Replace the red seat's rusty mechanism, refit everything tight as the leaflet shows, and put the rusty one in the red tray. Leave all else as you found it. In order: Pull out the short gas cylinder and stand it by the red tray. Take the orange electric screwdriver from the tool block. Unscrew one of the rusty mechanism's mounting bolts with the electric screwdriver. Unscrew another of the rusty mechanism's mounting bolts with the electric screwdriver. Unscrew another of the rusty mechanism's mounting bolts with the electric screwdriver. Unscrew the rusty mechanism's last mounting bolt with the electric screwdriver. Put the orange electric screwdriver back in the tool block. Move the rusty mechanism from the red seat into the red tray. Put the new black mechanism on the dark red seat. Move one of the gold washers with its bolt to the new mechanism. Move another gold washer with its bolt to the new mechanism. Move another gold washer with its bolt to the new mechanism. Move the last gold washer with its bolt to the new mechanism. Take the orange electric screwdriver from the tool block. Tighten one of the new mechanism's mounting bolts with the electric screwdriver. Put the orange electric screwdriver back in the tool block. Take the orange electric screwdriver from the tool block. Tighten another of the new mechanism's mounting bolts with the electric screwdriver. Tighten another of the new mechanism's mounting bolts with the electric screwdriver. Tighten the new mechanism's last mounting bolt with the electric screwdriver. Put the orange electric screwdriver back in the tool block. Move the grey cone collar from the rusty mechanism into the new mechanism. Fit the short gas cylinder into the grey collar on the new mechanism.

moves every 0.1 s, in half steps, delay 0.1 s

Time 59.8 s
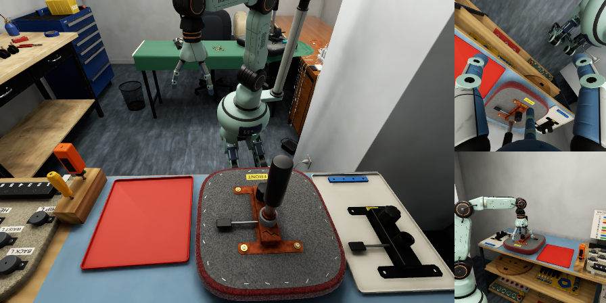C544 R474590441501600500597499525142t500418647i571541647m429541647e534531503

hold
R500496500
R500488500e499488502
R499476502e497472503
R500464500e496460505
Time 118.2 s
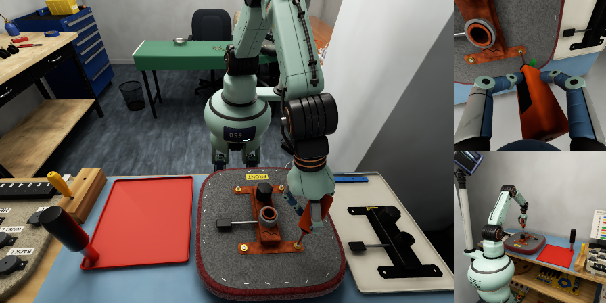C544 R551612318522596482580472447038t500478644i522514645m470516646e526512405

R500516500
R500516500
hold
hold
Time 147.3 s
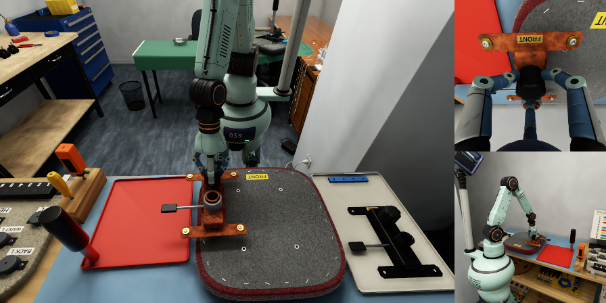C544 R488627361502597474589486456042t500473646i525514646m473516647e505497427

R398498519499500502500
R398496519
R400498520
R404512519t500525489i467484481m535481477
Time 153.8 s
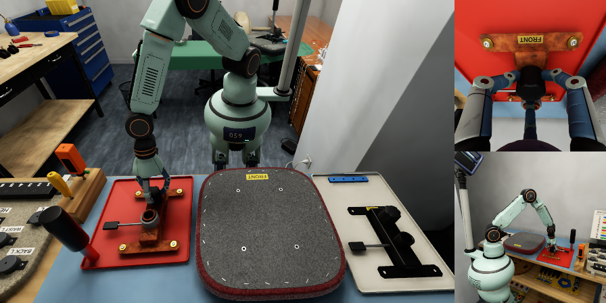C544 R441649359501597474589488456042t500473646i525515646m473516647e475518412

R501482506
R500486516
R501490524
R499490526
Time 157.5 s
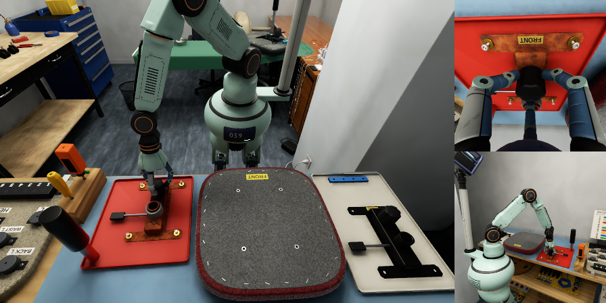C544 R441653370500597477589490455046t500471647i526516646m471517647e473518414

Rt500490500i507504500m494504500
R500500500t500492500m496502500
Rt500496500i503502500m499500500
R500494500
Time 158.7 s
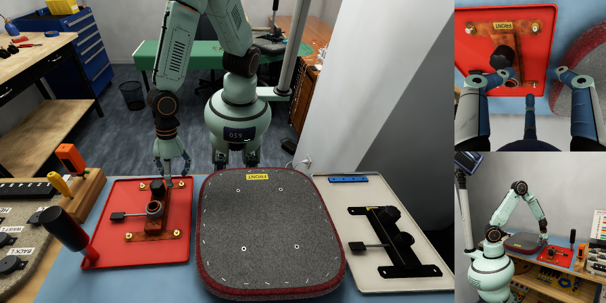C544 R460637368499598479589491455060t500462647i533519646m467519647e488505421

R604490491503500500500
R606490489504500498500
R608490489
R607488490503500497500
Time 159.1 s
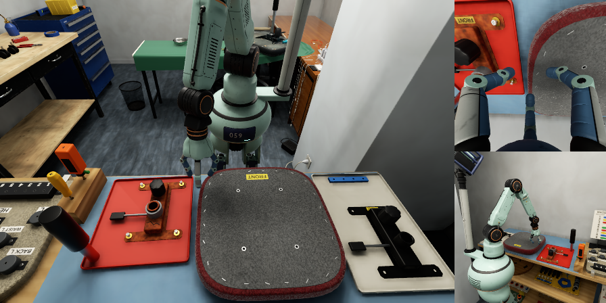C544 R483635366499598481589493454060t500462647i533519646m467519647e501501421

R604488491504500498500
R606490489504498498500
R606490489503500497500
R607490490503500497500
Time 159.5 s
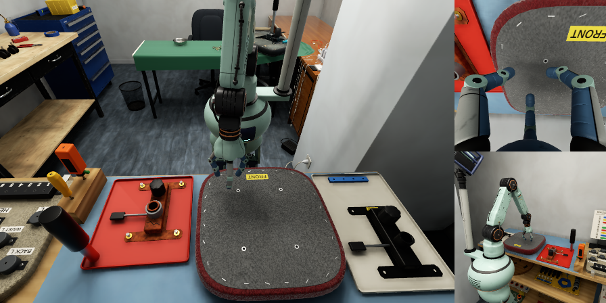C544 R506632363499599484589494455060t500462647i533519646m467519647e512499422

R608490489504500498500
R606490489504500498500
R607490490505500497500
R606490492
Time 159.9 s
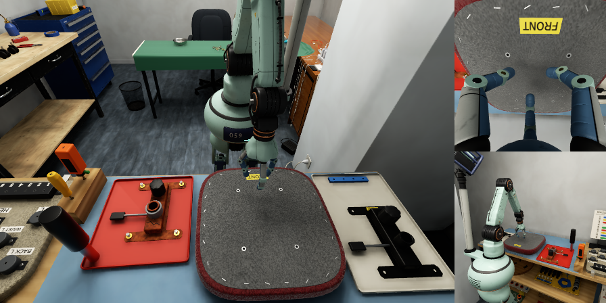C544 R529630361499599487589495454060t500462647i533519646m467519647e521499422

R606492492504500498500
R604492491504500498500
R606490489504500498500
R604490491504500498500
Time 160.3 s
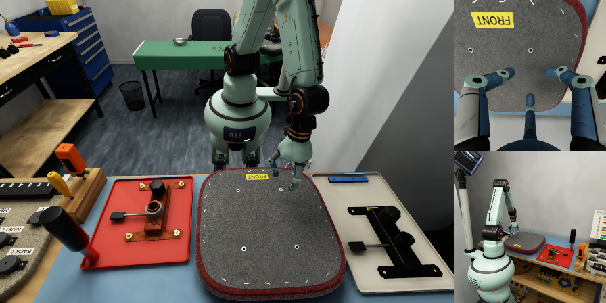C544 R552628359499599490589496454060t500462647i533519646m467519647e531501421

R607490490504500498500
R604492491
R604492491503500497500
R604490491504500498500
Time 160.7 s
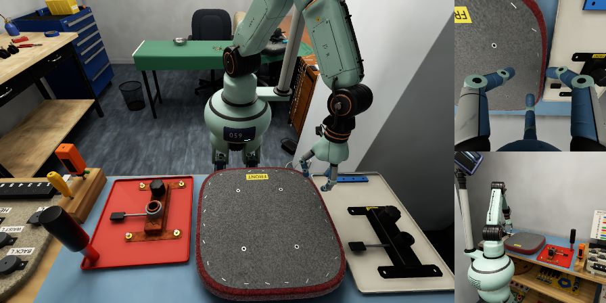C544 R576626357499600492589497454060t500462647i533519646m467519647e541505418

R606490489504500498500
R606492489504500498500
R604492491
R604490491504500498500
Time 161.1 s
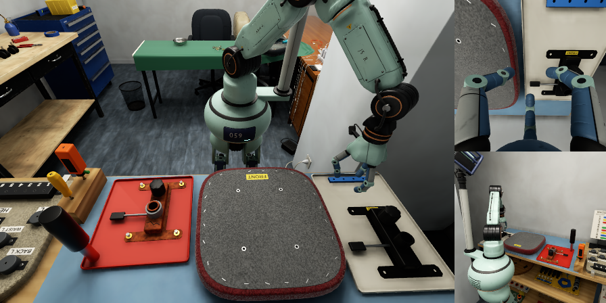C544 R599624355499600495588499453060t500462647i533519646m467519647e553512415

R606490492
R601492491503500500500
R593492492
R579494493503500497500
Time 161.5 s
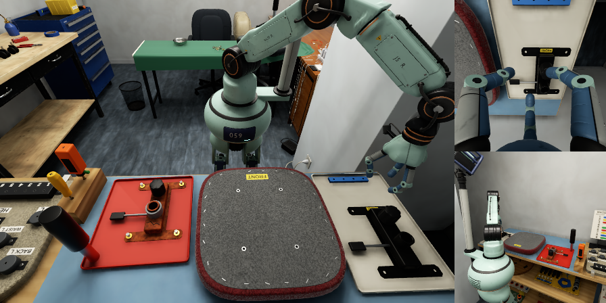C544 R621621353499600498588500453060t500462647i533519646m467519647e565523412

R562494494
R544498495501498498500
R532498496
R525498498
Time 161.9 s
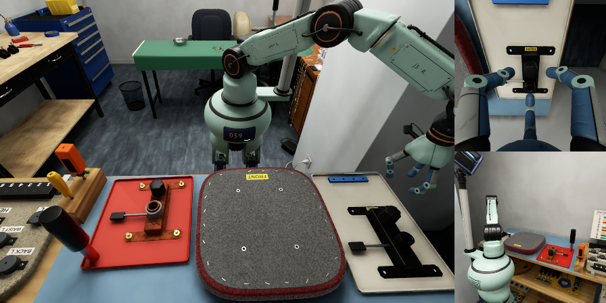C544 R633620352499600500589500454060t500462647i533519646m467519647e573533411

R514498499
hold
R500500500
hold
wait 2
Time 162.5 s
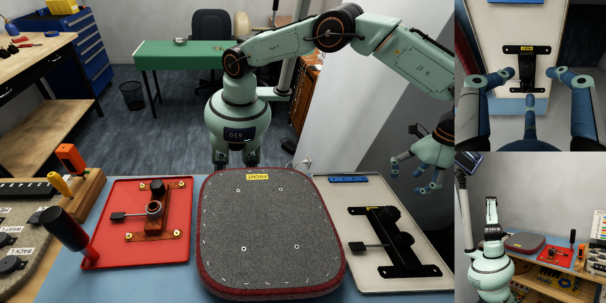C544 R636620352500600499589500454060t500462647i533519646m467519647e575536410

R500502500
hold
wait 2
R496526489500502500500
R492554475
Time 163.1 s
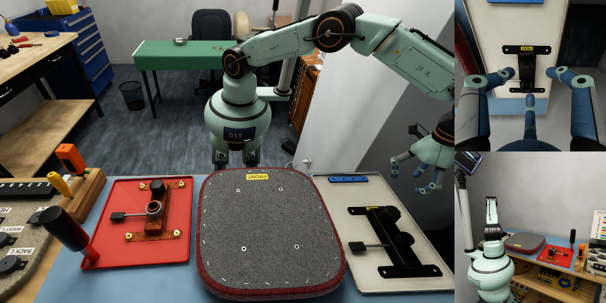C544 R636620352500600499589500454060t500462647i533519646m467519647e575537410

R490574468
R490580465501502498500
R490578471
R494572479500500500500
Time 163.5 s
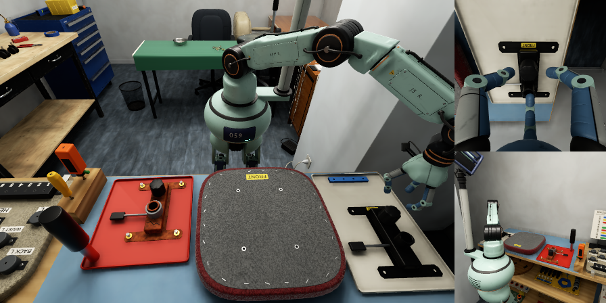C544 R634635346500600500588500453060t500462647i533519646m467519647e576547405

R496564489
R498560496
R498552499
R500544500
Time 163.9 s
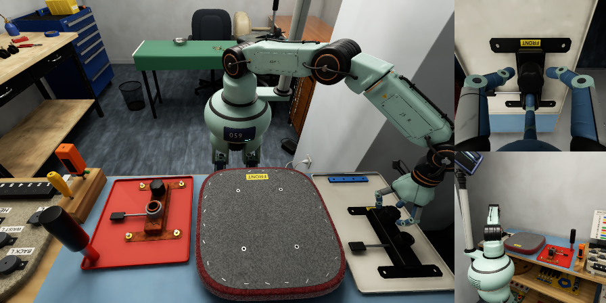C544 R633649343500600500588500453060t500462647i533519646m467519647e577557402

R500524500
hold
hold
hold
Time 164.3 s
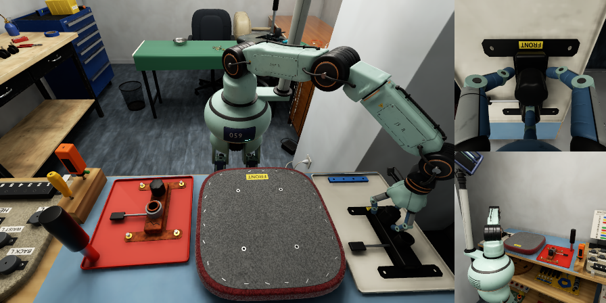C544 R633655343500600500588500453060t500462647i533519646m467519647e578560401

Rt500505500i496497500m505497499
hold
Rt500505500m505497500
Rt500505500i496498500m504498500
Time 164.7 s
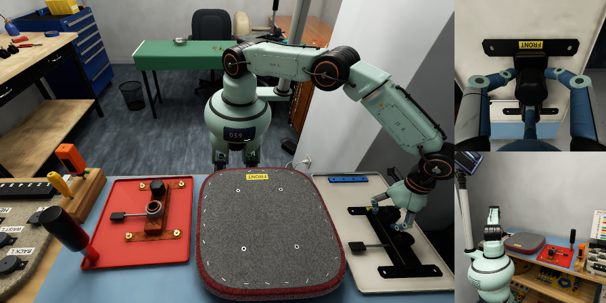C544 R633655343500600500588500453051t500467647i530517646m471517646e578560401

Rt500505500i496498500m500501500
Rt500505500i496498500m499500500
Rt500501500i499500500m501499500
Rt500509497i488493496m515491495
Rt500519492i476486488m527485487
Rt500527487i467481480m534481480
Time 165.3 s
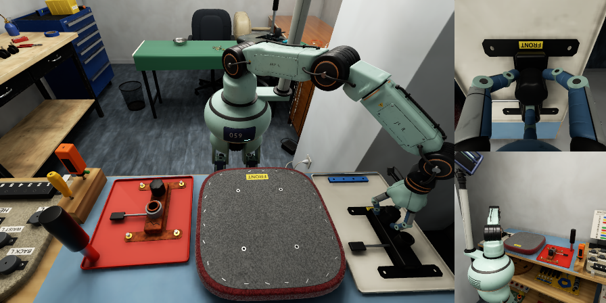C544 R633655343500600500588500453044t500472646i527515647m473515647e578560401

R500498500t500526487
R502490501490500499500
R502480501480500499500
R500470503476500498500
R500462503474500499500
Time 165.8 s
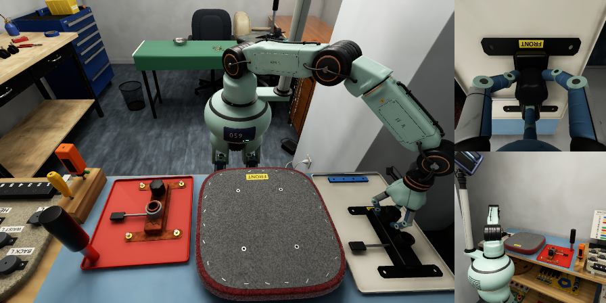C544 R633655343500600494588497453042t500473646i526516646m473515646e578555403

R499456504477500499500
R496442505483500499500t500524489m535483479
R481426507
R461422509
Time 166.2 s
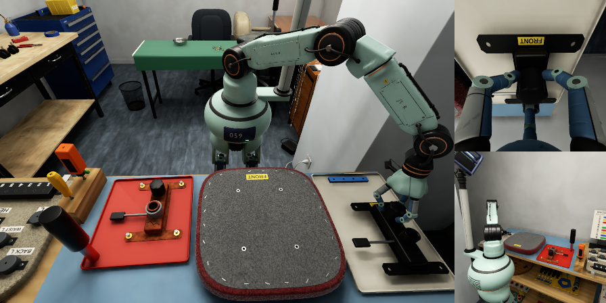C544 R633646343501598479588489454042t500474645i526516646m473515647e577543408

R436430514
R418442517
R405464523
R400484523
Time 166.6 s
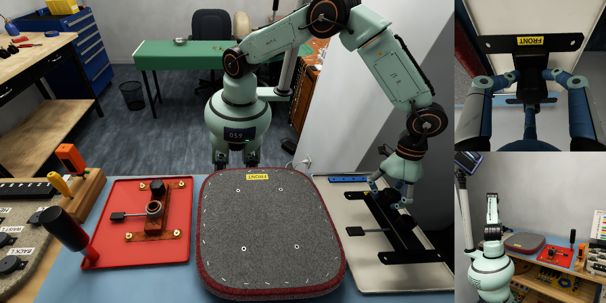C544 R620633345501598478588489454042t500473645i526515646m473515647e567526412

R397492524
R396490522
R397490524
R397492524
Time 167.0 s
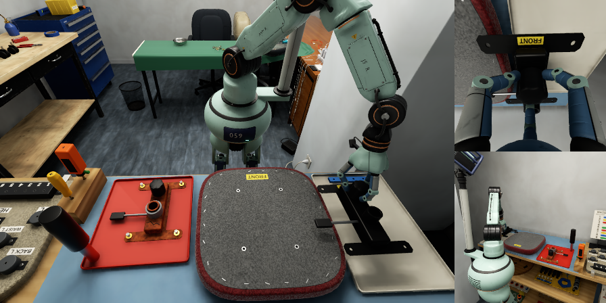C544 R598631350501598478588489454042t500473645i526515646m473515647e555514415

R397492524
R397492524496498502500
R398490522
R397490524497500500500
